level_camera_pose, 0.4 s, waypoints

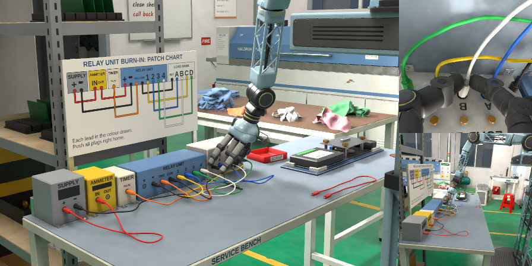R 119 516 1892, -34 93 17, -65 -9 -76, 4, tips 0 -14 175, 30 103 174, 0 14 178, -30 95 176. Base. Camera 571, 0 21 98, 100 1 0
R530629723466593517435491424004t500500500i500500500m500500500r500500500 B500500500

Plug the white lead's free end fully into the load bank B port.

R529630724466592518435491424000t500524487i500505497m500461476
